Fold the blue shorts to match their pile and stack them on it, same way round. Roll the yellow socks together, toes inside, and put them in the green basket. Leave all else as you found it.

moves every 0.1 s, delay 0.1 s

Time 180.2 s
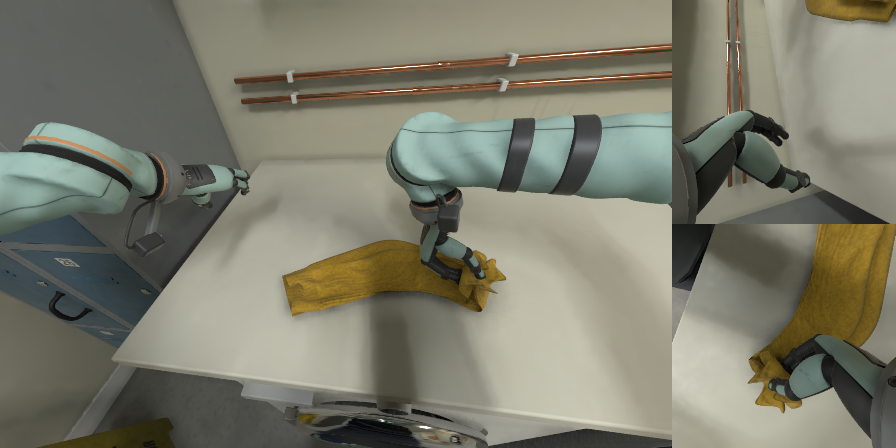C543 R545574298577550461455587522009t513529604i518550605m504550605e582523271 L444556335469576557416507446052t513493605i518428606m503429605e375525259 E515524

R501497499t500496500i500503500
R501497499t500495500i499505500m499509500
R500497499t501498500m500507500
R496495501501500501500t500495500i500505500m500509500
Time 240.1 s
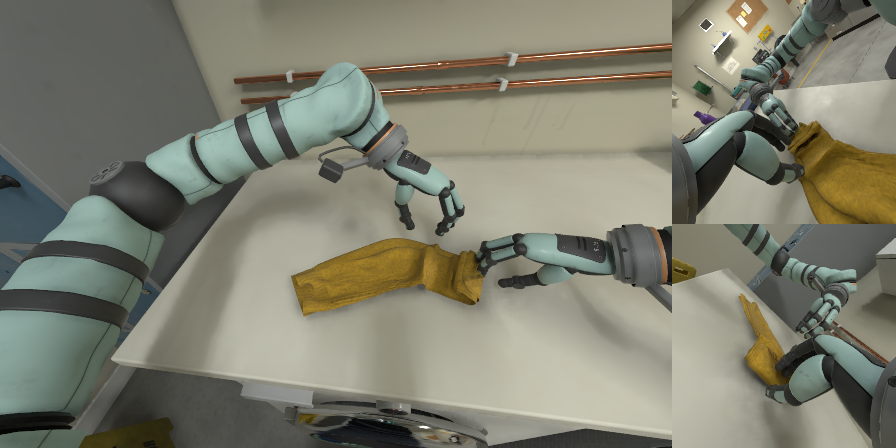C543 R553573298466592521422460549022t512522605i518557606m503557606e628555221 L529560311515598492412517545030t513482605i517440605m503439605e435536307 E515524

R498497501499500499500t500497500i500503500m500503500
R497498500t500499500i500501500m500501500
R497499500t500497500i500503500m500503500
R497500501t500499500i500501500m500501500
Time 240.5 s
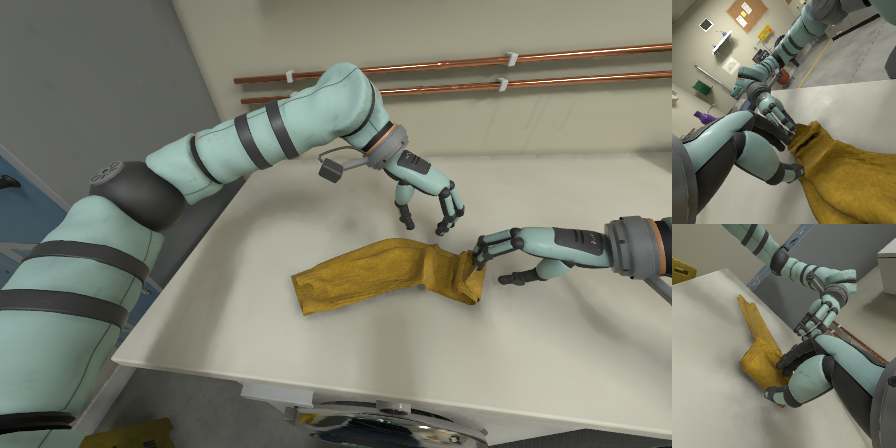C543 R552572298467592521422461549027t513519605i518559606m503559606e628555223 L529560311515598492412517545030t513482605i517440605m503439605e435536307 E515524

R497500501500500499500t500497500i500503500m500503500
R497500500t500499500i500501500m500501500
R497500500t500497500i500503500m500503500
R498500500t500499500i500501500m500501500
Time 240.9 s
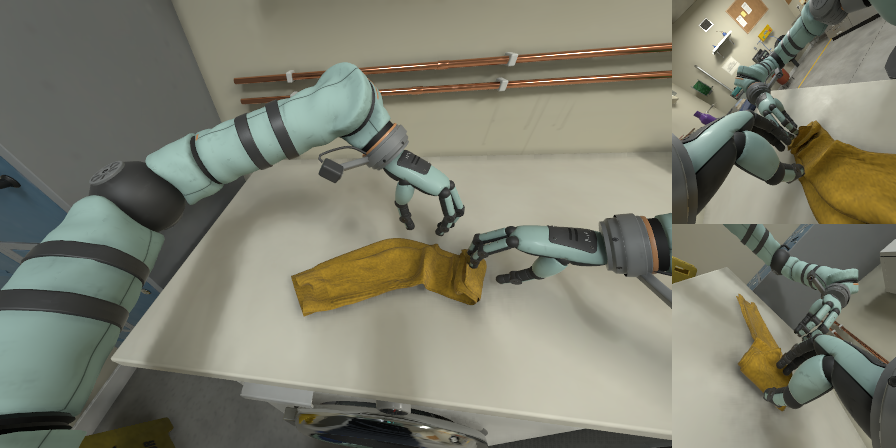C543 R551572299468592520422462549031t513517605i518561606m503561606e627555224 L529560311515598492412517545030t513482605i517440605m503439605e435536307 E515524

R498501500t500496500i500503500m500503500
R497501501500500499500t500499500i500501500m500501500
Rt500497500i500503500m500503500
R499500500
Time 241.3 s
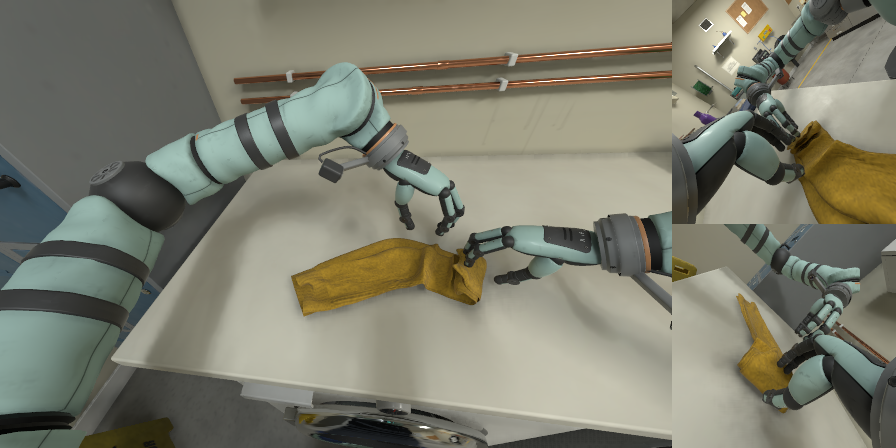C543 R550572299469593520421463549036t512515605i518564606m503564606e627555225 L529560311515598492412517545030t513482605i517440605m503439605e435536307 E515524

hold
R499500499
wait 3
R500502499i500499500m500499500 L495498500501498500500
R500505499500500501500t500502500 L490497501502496500500i500499500
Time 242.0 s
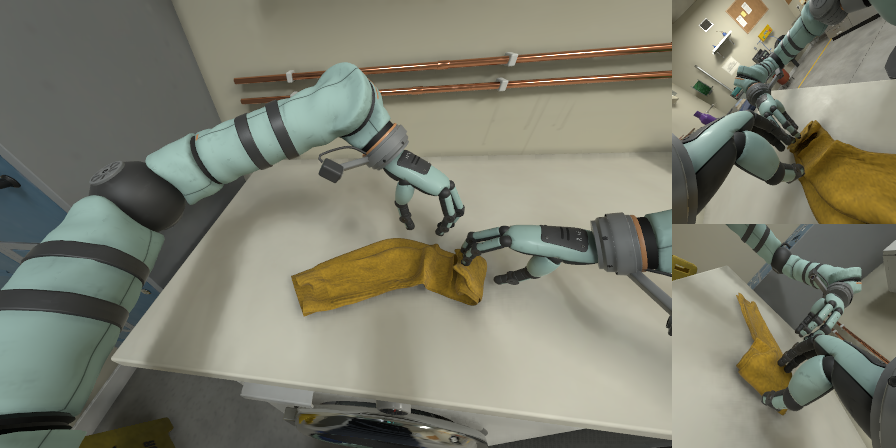C543 R550572299469593520421463549040t512513605i518566606m503566606e627555225 L528559311515598492412517544030t513482605i517440605m503439605e434536307 E515524

R499506498500500502500i500498500m500498500 L486497502503495500500
R500507498501500502500t500503500i500497500m500497500 L483496503504494500500m500499500
R500507498501500502500t501508499i500494499m500496499 L478495505505493500500
R499505498501500502500t500503500i500497500m500497500 L475494506505492501500t500501500i500499500
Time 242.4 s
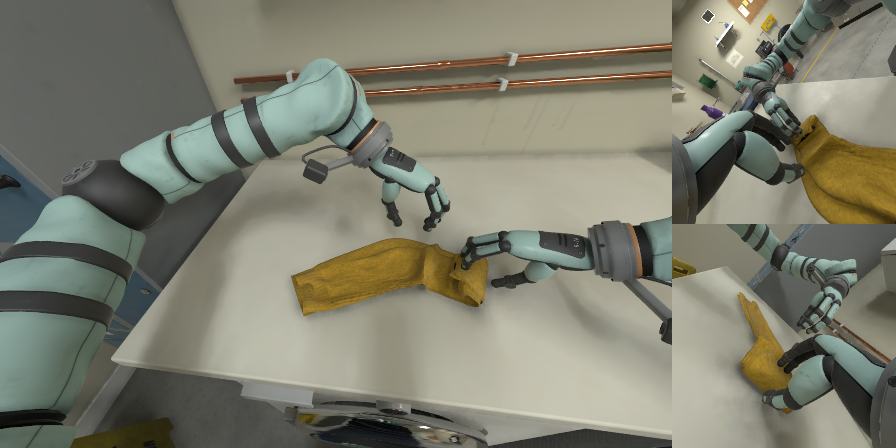C543 R550575299466591521423460549033t513517605i518562605m503563606e627558224 L520557314516599500408515536031t513482605i517439605m503439605e425534305 E515524

R499502499t501507498i500495499m500497499 L473494506505491501500
Rt501517496i499489498m500494499 L472494506506490500500m500499500e472489488
R499501500t503529489i499481494m500489496 L471495506506489501500t500501500
R498501500501500501500t503530487i499479493m500488496 L471495506506490501500t500501500i500499500
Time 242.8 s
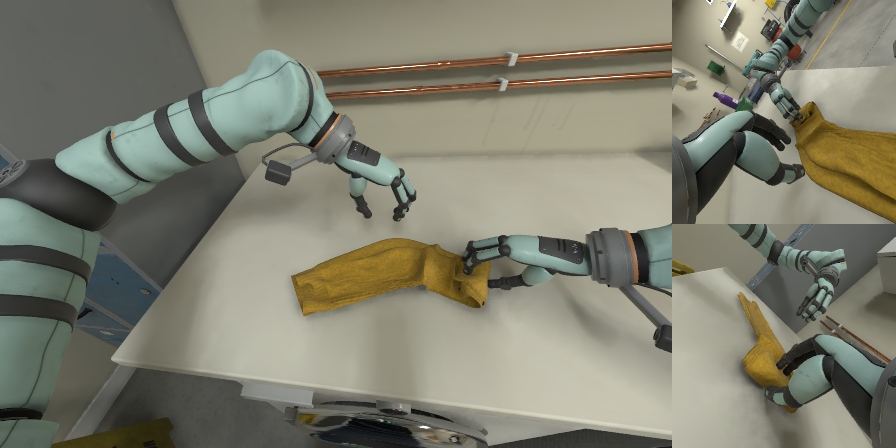C543 R550576299465591522423459548009t514532601i517552603m503556604e627559223 L508555317514598512403511522033t513483605i518438605m503438605e412529300 E515524

R498500500t502519491i500486495 L472495506506490501500
R498500500t501511496i500490497m500496500 L472496505506489501500t500501500m500499500
R498500500t501507498i500492498 L472498505506490500500t500501500
R498500500t500504499i500494498m501497500 L472499506506490501500i500499500
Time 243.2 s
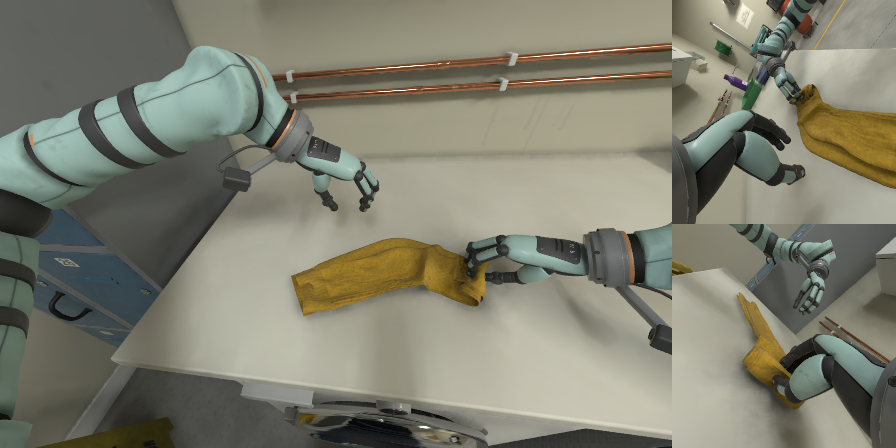C543 R549576300464590522423457548004t514535601i518551604m503553603e627559224 L497553320511597521401509509034t513484605i518437605m503437605e400527292 E515524

R498500500t500502500i500495499m501497500 L472499506506490502500t500501500
R498500500t500501500 L473500505506490502500t500501500m500499500
R498500500i500496499m500498500 L474500505506490502500
R498500501499500499500t500505499i499495499m500498500 L473500505506490502500t500501500i500499500
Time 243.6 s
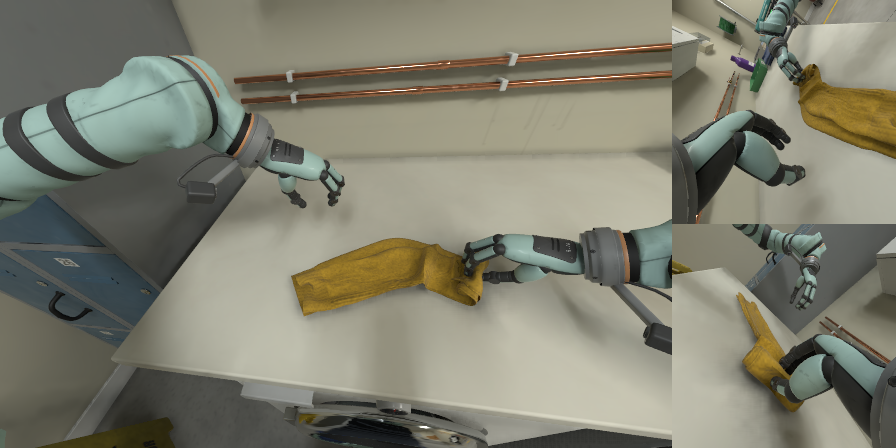C543 R548576300464591522423457548006t514533602i518550604m504551604e627560225 L483553324504594533401507493036t513485605i518437605m503436605e391526284 E515524

R498500501t501512496i499490497m500495499 L473501505507490502500
R498499500499500499500t502520491i499485494m500493497 L473501505507489502500t500501500
R498498500499500498500t503526485i499480490m500489495 L474500505506489502500t500501500
R498498500t503527485i499479490 L474500505506490502500t500501500i500499500m500499500
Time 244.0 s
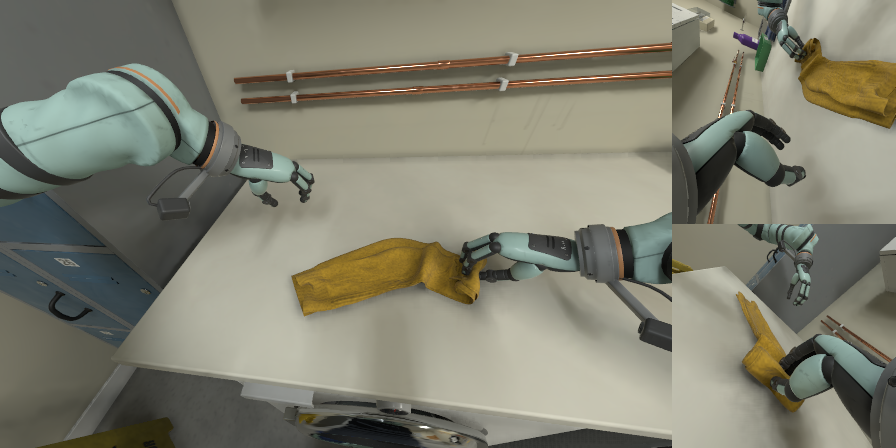C543 R548576301465592521423460549004t514534602i518550605m504551605e627558227 L472553326497591542402506479037t513485605i518436605m503436605e384525276 E515524

R498498500500500498500t504528484i499478489m500489495 L474500505506490502500
R498498500499500498500t504528483m501488494 L474500504506490502500t500501500
R498498500t504529483i499477488 L476501504506491502500
Rm501487494 L478501504506491502500t500501500
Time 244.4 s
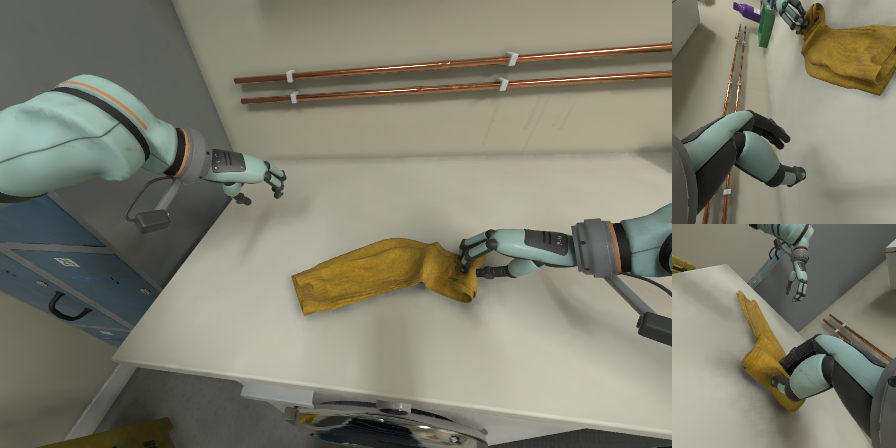C543 R547575301468593519422462549003t513535602i516550605m504550605e626557228 L459553329486586549407506464039t512486605i518435605m503435606e379525267 E515524

R500499499500500499500 L481500503505492502500
L484500502504493502500
L488500502503495501500
Ri500477489 L491500501502497501500
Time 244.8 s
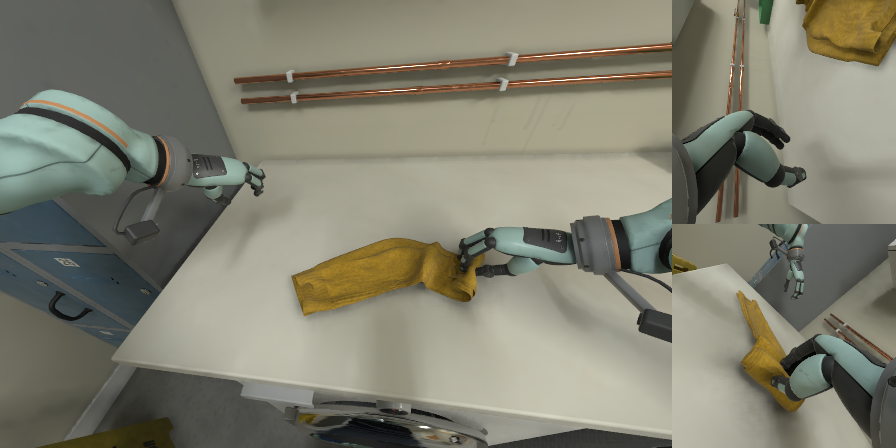C543 R547574301468593519421463549003t513535602i517550605m503550605e626557229 L452553331479582553411507455039t512487605i518435605m503435606e376524262 E515524

Rt504528484 L495500500501498500500
Rt504527484m501488494
Rt504527485
Rt503526486i500478490m501488495
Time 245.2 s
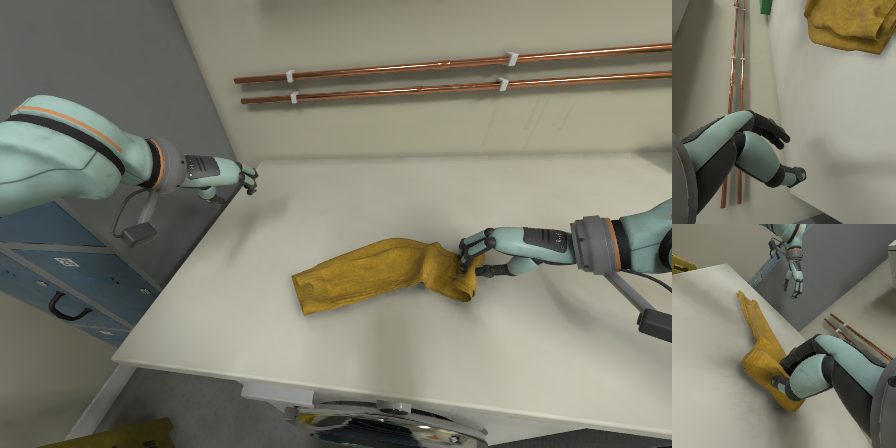C543 R547574301468593519421463549003t514535602i517550605m504550605e626557229 L450553331478582553412507453039t512487605i518435605m503435606e376524262 E515524

Rt503525487i500479491m500489495
R500500499499500498500t503524487i500480491
R501499499498500496500t503524488
R502498499496500494500t502522490i500482492m500490496
R502497498495500492500t502520491i500483493m500491496
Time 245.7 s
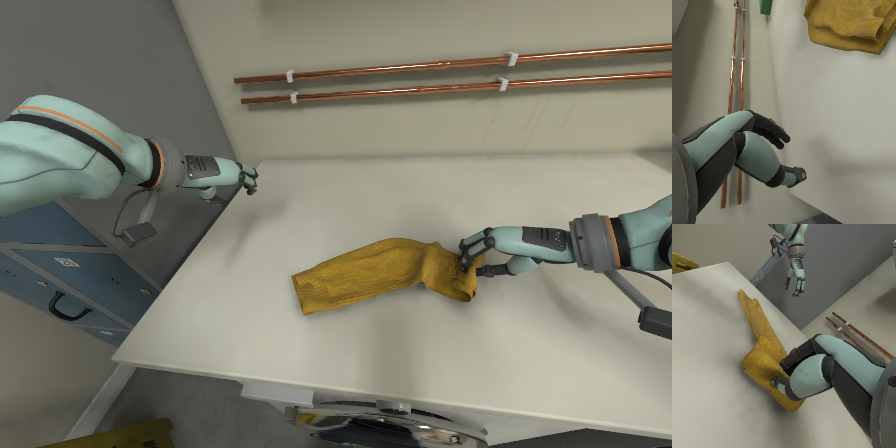C543 R547574301474595516419469551003t513534603i517549605m503550605e626554230 L450553331478582553412507453039t512487605i518435605m503435606e376524262 E515524

R502496498494500490500t502519492i500484494
R502496499493500489500t501517493i500486494m501492496
R501496500492500488500t501515494i500487495m501493497
R500496499492500487500t501513495i500489496
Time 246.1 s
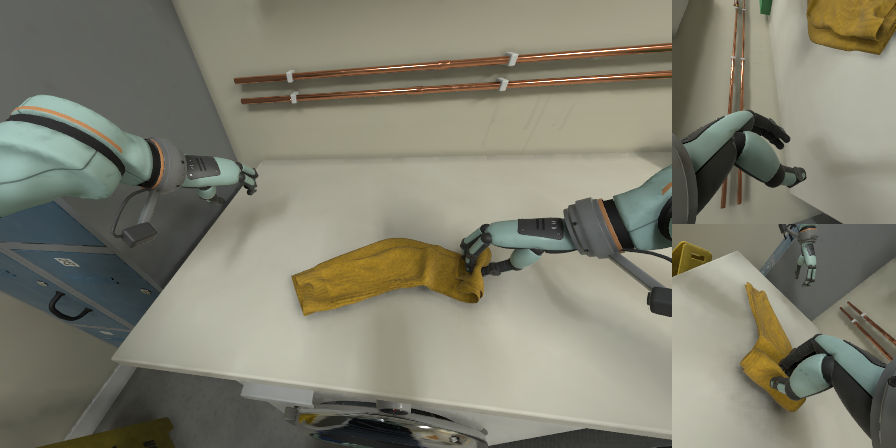C543 R549573300487599507416486553004t514533604i518549605m503550605e623548237 L450553331478582553412507453039t512487605i518435605m503435606e376524262 E515524

R500497499493500486500t500512496i499490497m500494498
R499498500492500486500t500511496i500491497
R498498501492500487500
R497498501492500487500t500510497i499492497m500495498
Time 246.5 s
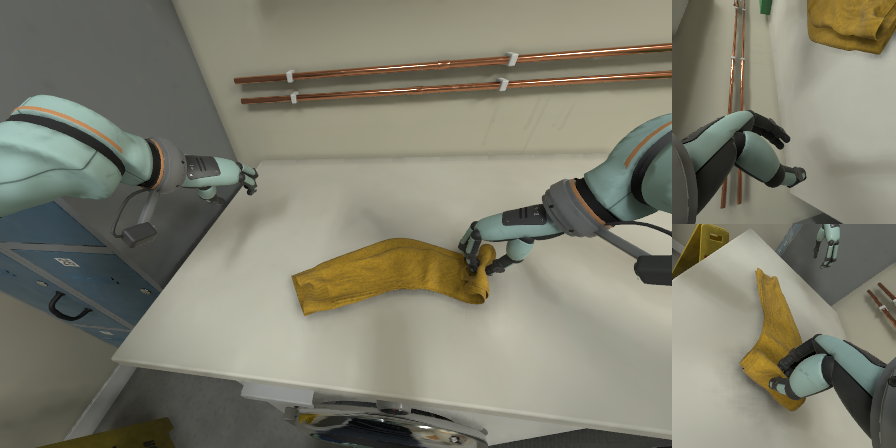C543 R549572300511599493416513553004t514532604i518548606m504549605e618541245 L450553331478582553412507453039t512487605i518435605m503435606e376524262 E515524

R497499500492500487500t500508498i499494498m500496499
R496500501492499487500t500507498i499495498m500497499
R495500502492499487500t500506498i500496498
R495499502493500487500t499505499i500496499m500498499
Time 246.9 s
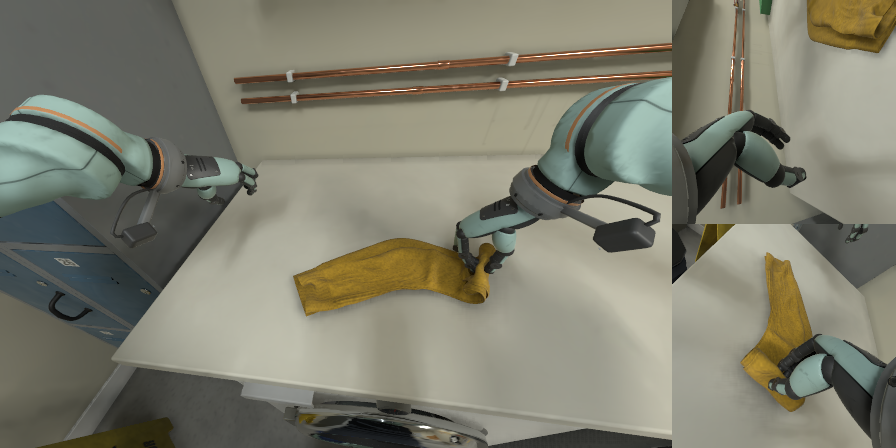C543 R548571301528594482420533549005t514531605i517548605m503548606e610534254 L450553331478582553412507453039t512487605i518435605m503435606e376524262 E515524

R495500502493500487500t499504499i500497499
R495501502492500487500
R495501502492500487500t499503499
R495501502493500487500i500498500m500499500
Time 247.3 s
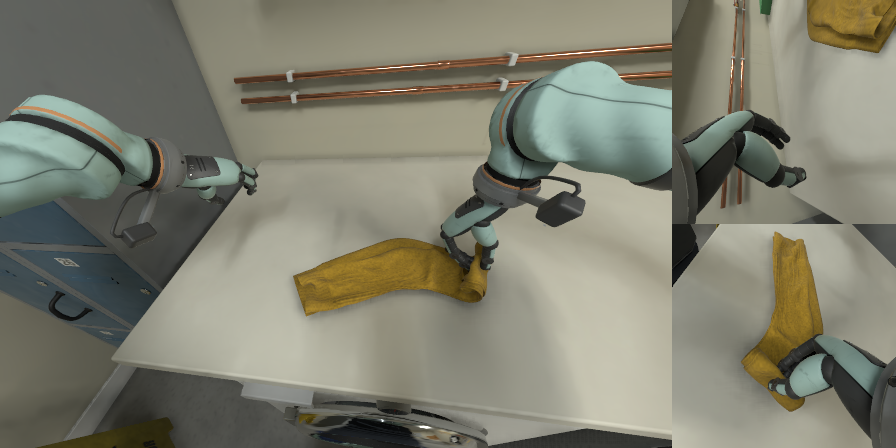C543 R547571302546584470429555544005t513530605i517548605m503548605e599528262 L450553331478582553412507453039t512487605i518435605m503435606e376524262 E515524

R495502502493500487500
R495503502492500487500
R495504502492500487500
R495505502493500488500
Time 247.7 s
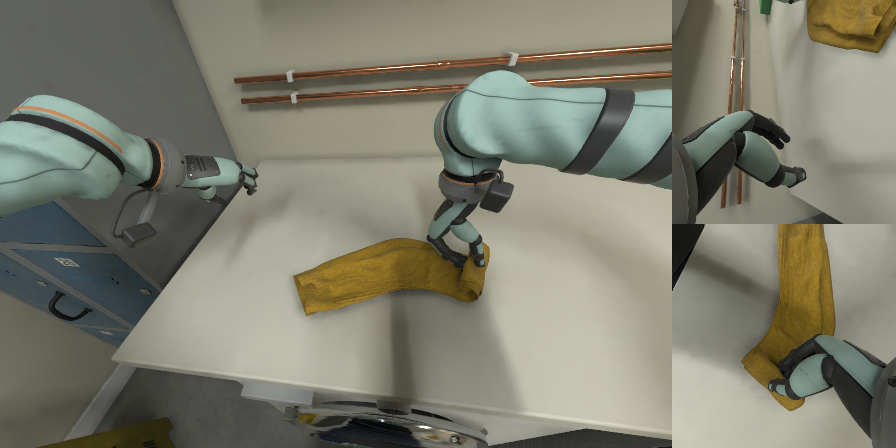C543 R545572303561568461442573536006t513530605i518548606m503548606e587524268 L450553331478582553412507453039t512487605i518435605m503435606e376524262 E515524

R495505502495500490500
R496504501496500492500
R497503501496499494500
R498503500497499495500
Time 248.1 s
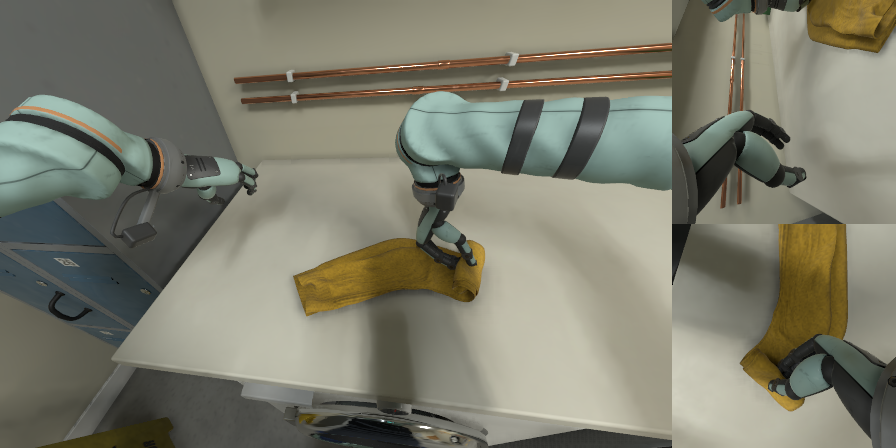C543 R543573304571554455454584528006t513530605i518548606m503548606e578522271 L450553331478582553412507453039t512487605i518435605m503435606e376524261 E515524

hold
R500500499
hold
hold
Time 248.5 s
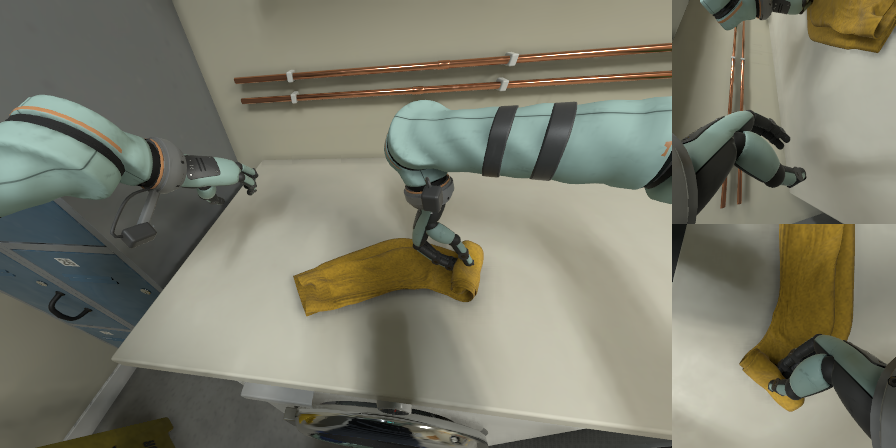C543 R543574304572552455456585527006t513530605i518548606m503548606e577522272 L450553331478582553412507453039t512487605i518435605m503435606e376524261 E515524

R500500499
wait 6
R500500499501500501500t500503499
R500500499502500503500t500501499i500500499m500500499
R499500500503500504500t500499499i500502499m500502499
R499500500503500505500t500499500m500502500
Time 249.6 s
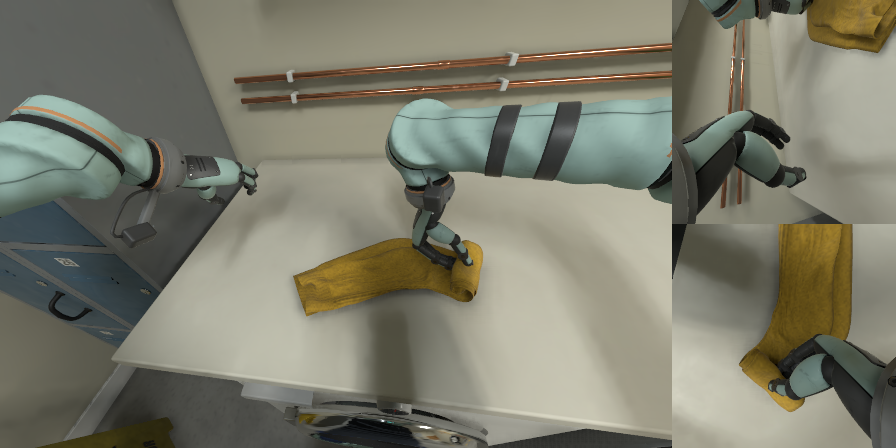C543 R543574304571555456453584529006t513529605i518548606m503548605e579523271 L450553331478582553412507453039t512487605i518435605m503435606e376524261 E515524

R498501500503500506500t500496500i500505500m500505500
R498501500504501506500m500503500
R498500500505500507500t500495500i500504500m500504500
R498500500505500508500t500498500
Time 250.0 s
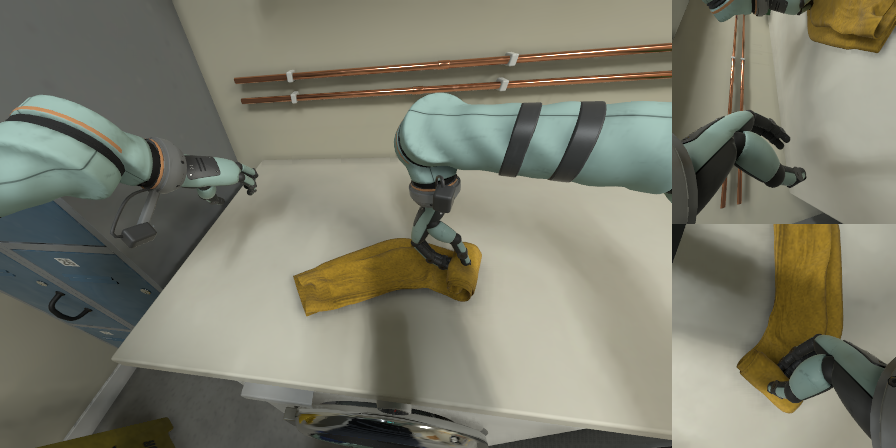C543 R541574305565563459446577534014t513526605i518553605m503552605e583524270 L450553331478582553412507453039t512487605i518435605m503435606e376524261 E515524

R498500501505500509500t500498500i500502500m500503500
R498499501506500510500t500498500i500502500m500503500
R498499500507500511500i500502500
R498500500507500511500t500498500i500502500m500502500
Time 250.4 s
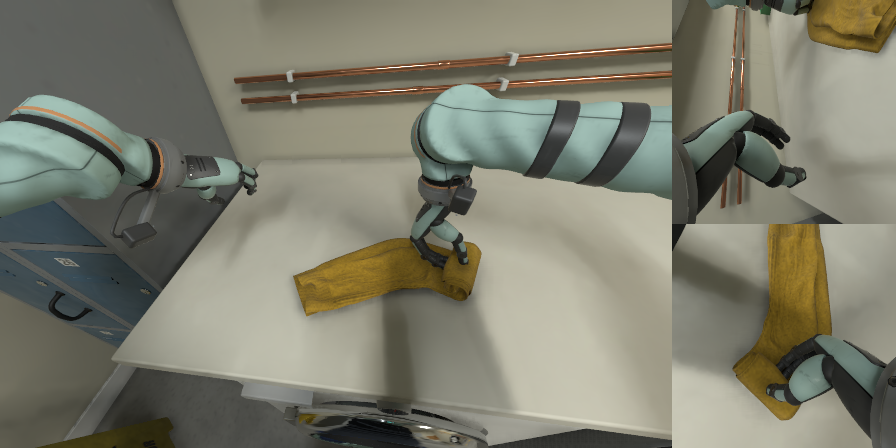C543 R540574306555576465436565540020t513523605i518555605m503555605e590528268 L450553331478582553412507453039t512487605i518435605m503435606e376524261 E515524

R498500501507500511500i500502500
R497500501507500511500t500498500i500502500m500502500
R497500501506500511500
R497500501506500511500t500498500i500502500m500502500
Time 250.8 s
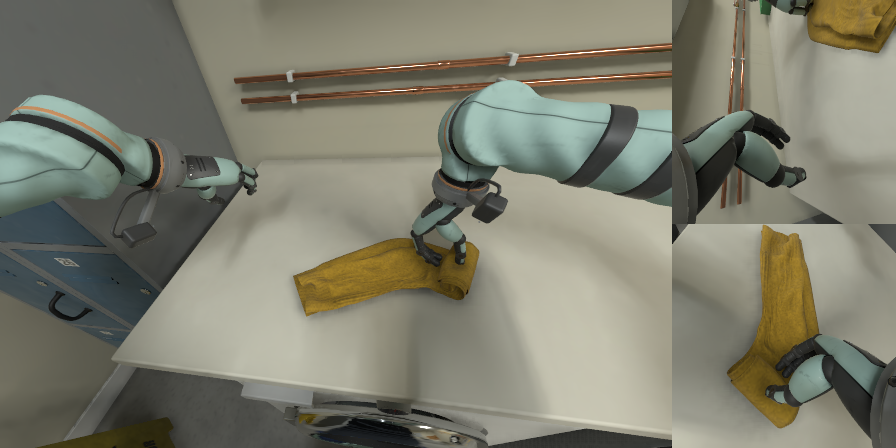C543 R538574307540588475425547547024t512521605i518558605m503558605e597533265 L450553331478582553412507453039t512487605i518435605m503435606e376524261 E515524

R497500501507500511500
R497499501507500511500t500498500i500502500m500502500
R496499501507500511500
R496500502507500511500t500498500i500502500m500502500
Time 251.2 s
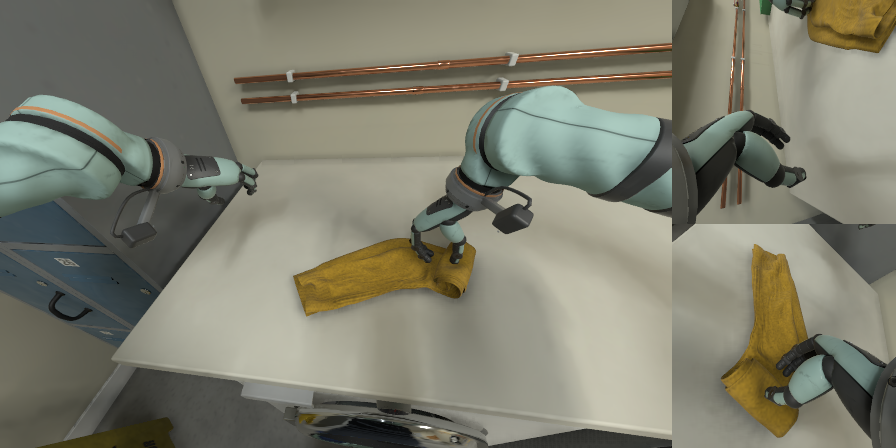C543 R536574308526595484419531550027t512519605i518559605m503559605e603538262 L450553331478582553412507453039t512487605i518435605m503435606e376524261 E515524

R496500502506500511500i500501500
R495500502506500511500i500501500
R496500502505500509500
R497500501504500506500
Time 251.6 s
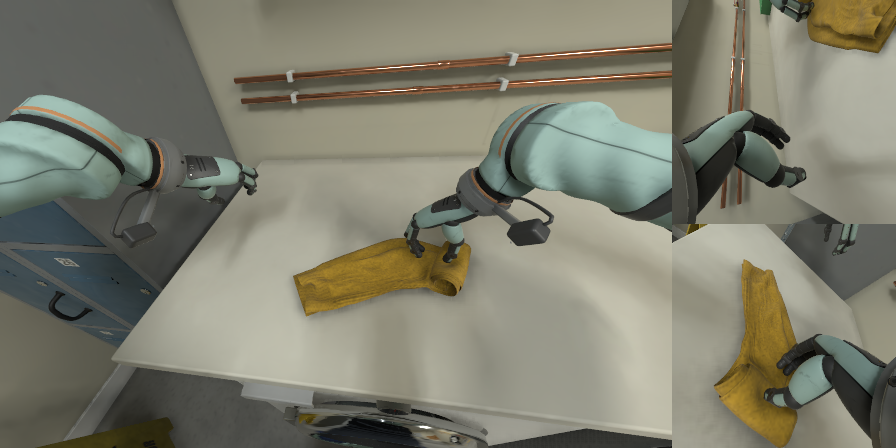C543 R533574310510599493416512552030t512518605i518561605m503561605e606544259 L450553331478582553412507453039t512487605i518435605m503435606e376524261 E515524

Rt501500500
R500500499501500501500
hold
R500500499
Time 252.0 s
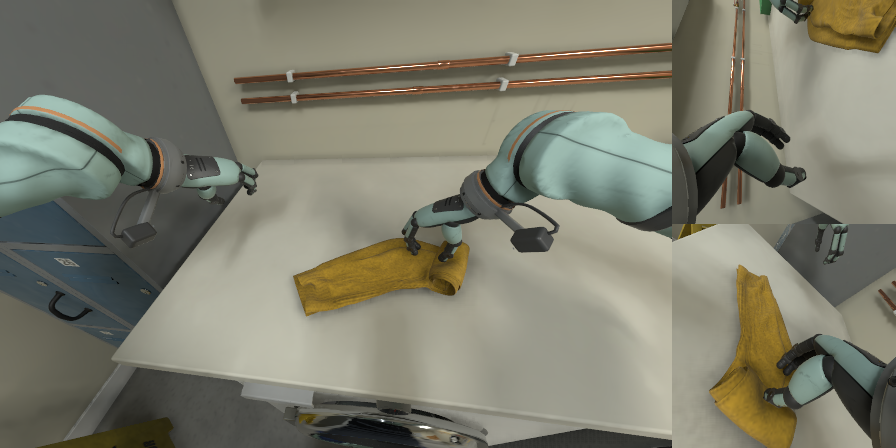C543 R533574310506600496415507553031t513518605i518561605m503561605e607545258 L450553331478582553412507453039t512487605i518435605m503435606e376524261 E515524

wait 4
R500501499
L500498498
R500501499e498502499 L500494498e500494500
R500501499e497499497 L500490498501500500500e500490500
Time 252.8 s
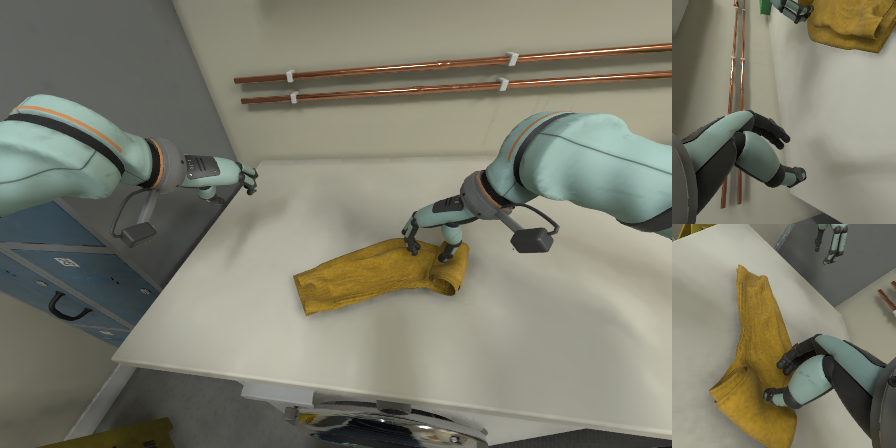C542 R533576311506600496415507553031t513518605i518561605m503561605e607547258 L451553332478582553412507453039t512487605i518435605m503435606e376524262 E515524

Re497495495 L500487498e500487500
R500502499e497494495 L500486498e501486501
Re496493494 L500484499e501484500
Re495492493 L500482499e500483501
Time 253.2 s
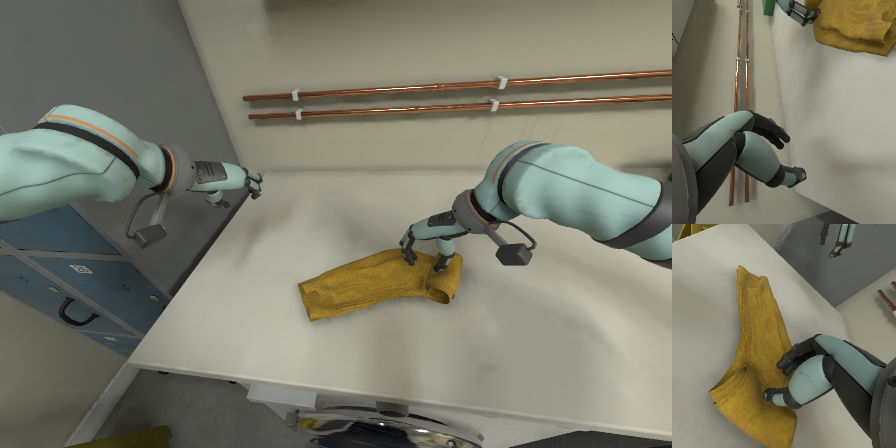C540 R534583315506600496415507553031t513518605i518561605m503561605e607551260 L452555336478581554412508453039t512487605i518435605m503435606e377526266 E515524

Re495491492 L500481499e500482501
Re494491492 L500481499e501483501
Re494491492 L500482499e501484501
R500501499e494490492 L500482500e501483501
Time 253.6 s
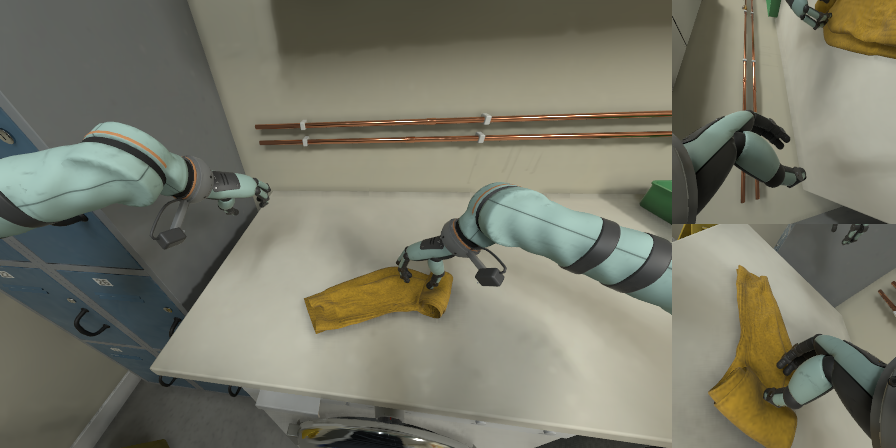C537 R536597323506600496416507553031t513518605i518561605m503561605e607561264 L454559344479581554412508454039t512487605i518435605m503435606e379532274 E515524

Re494490493 L500482500e501485501
Re494491494 L501484499e501487502
R500500499e495492495 L501486499e501489502
Re495493495 L500488499e501491501
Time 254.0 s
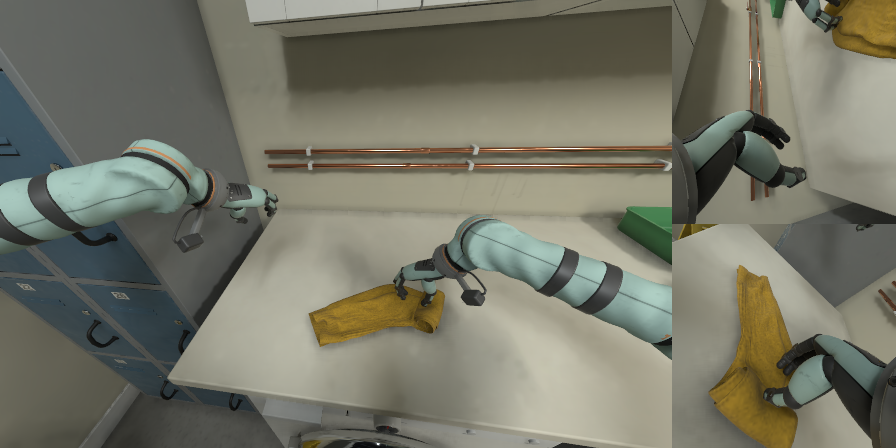C535 R538607328506600496416507553031t513518605i518561605m503561605e606566266 L456562349479581554412508454039t512487605i518435605m503435606e381535280 E515524

Re496495496 L500491500e501494502
R500499499 L500493500
R500499499e499498499 Le501500502
hold
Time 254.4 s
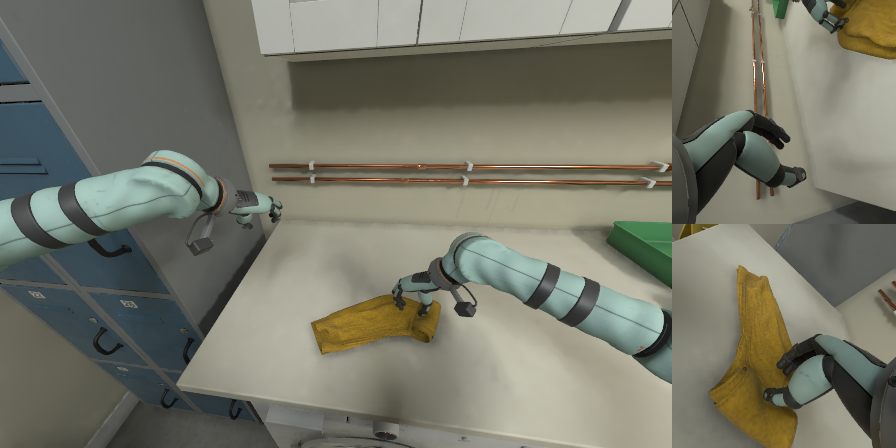C533 R539612331506600496416507554031t513518605i518561605m503561605e605570268 L457563353479581554412507454039t512487605i518435605m503435606e382539284 E515524

L500499499500500500500
hold
hold
hold
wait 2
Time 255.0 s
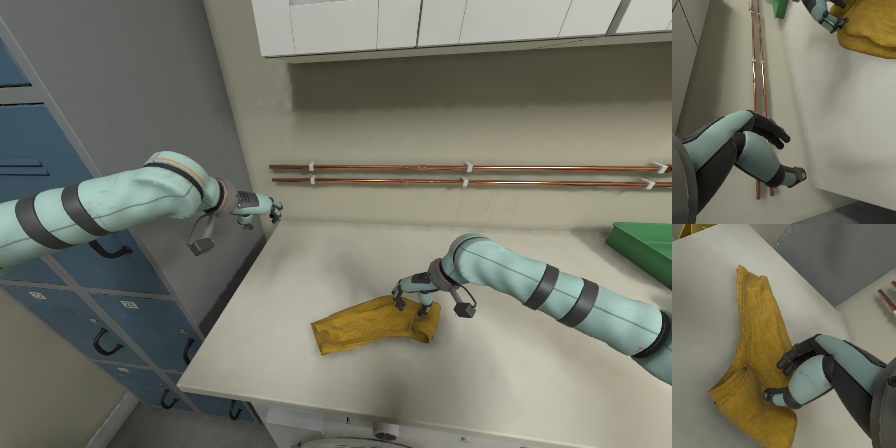C533 R539612331506600496416507554031t513518605i518561605m503561605e605570268 L457564353479582554412507454039t512487605i518435605m503435606e382539284 E515524

R501495499501500501500
R503490499502500503500m500501500
R505488499503500505500
R507488498504500506500t500499500i500501500
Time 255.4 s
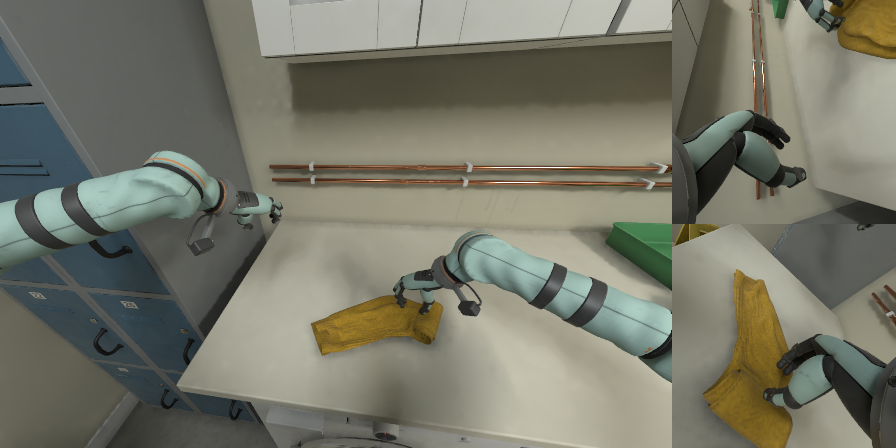C533 R540609331502600499416502554031t513518605i518561605m503561605e607570266 L457564353479582554412507454039t512487605i518435605m503435606e382539284 E515524

R509491495504500507500m500501500
R511494493504500507500t500498500i500502500m500502500
R512496492504500507500
R512498491504500507500t500498500
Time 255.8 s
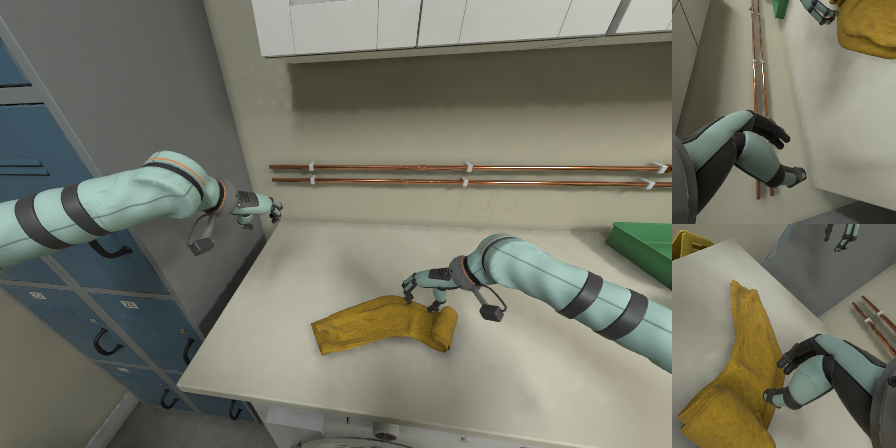C533 R544606329491599505416490554034t513516605i518563605m503563605e613572259 L457564353479582554412507454039t512487605i518435605m503435606e382539284 E515524

R511499491504500507500i500501500
R510500492505500507500
R508502493505500507500
R508503494504500507500
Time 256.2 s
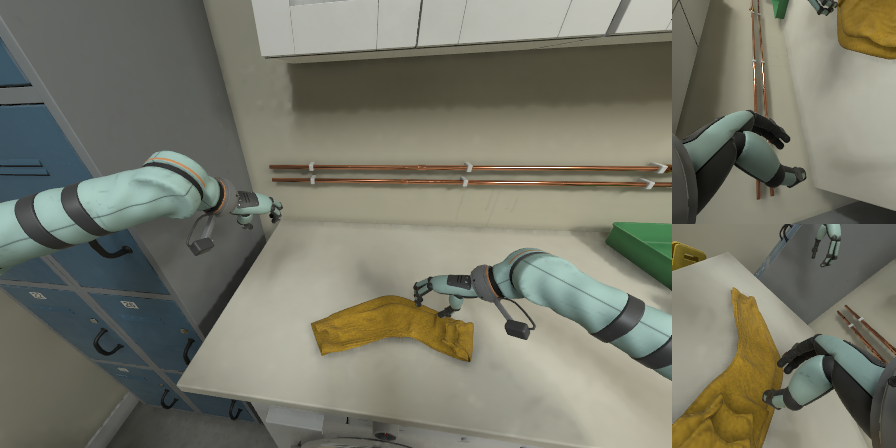C533 R549606326479597513418475552036t513515605i518563605m503564605e618576251 L457564353479582554412507454039t512487605i518435605m503435606e382539284 E515524

R507504495504500507500
R506504496504500506500
R504504496503500505500
R503504497502500503500
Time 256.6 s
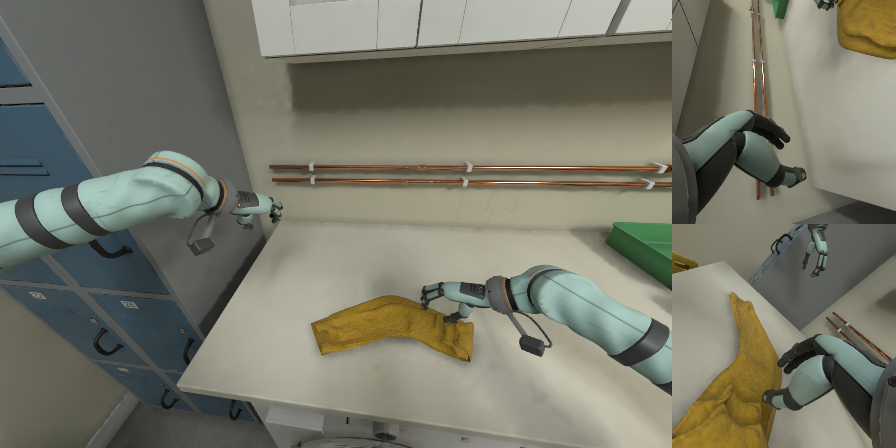C533 R551608325471594518421466551036t513515605i518563605m503564605e620581245 L457564353479582554412507454039t512487605i518435605m503435606e382539284 E515524

hold
hold
hold
R504500496
